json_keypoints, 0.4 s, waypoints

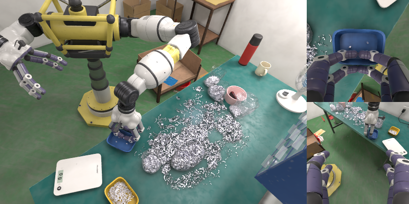R 548 -86 248, 19 72 -67, 98 -19 7, 202, tips 29 -117 235, 29 116 235, -29 116 235, -29 -116 235. L 775 308 12, 9 -5 -99, -46 -89 0, 1, tips 29 13 210, 29 -13 211, -29 -11 211, -29 11 211. Camera 1264 374 953, -61 9 -79, 6 100 6
{"right": {"points": [524.9, -171.7, 328.8, 439.4, -64.6, 239.9, 656.3, -107.1, 256.2], "thumb": [29.5, -116.6, 234.6], "index": [29.5, 116.4, 234.7], "middle": [-29.5, 116.4, 234.7], "ring": [-29.5, -116.4, 234.7]}, "left": {"points": [764.0, 314.3, 131.1, 770.3, 298.7, 11.8, 780.0, 317.4, 11.7], "thumb": [29.5, 13.3, 210.2], "index": [29.5, -13.3, 210.8], "middle": [-29.5, -10.7, 211.4], "ring": [-29.5, 10.6, 211.2]}}

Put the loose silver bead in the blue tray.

{"right": {"points": [524.8, -171.7, 329.0, 439.3, -64.6, 240.1, 656.3, -107.2, 256.6]}, "left": {"points": [763.2, 314.3, 128.8, 770.7, 299.0, 9.5, 779.8, 316.8, 9.5], "thumb": [29.5, 12.1, 209.5], "index": [29.5, -10.4, 208.9], "middle": [-29.5, -6.6, 209.4], "ring": [-29.5, 6.5, 209.2]}}
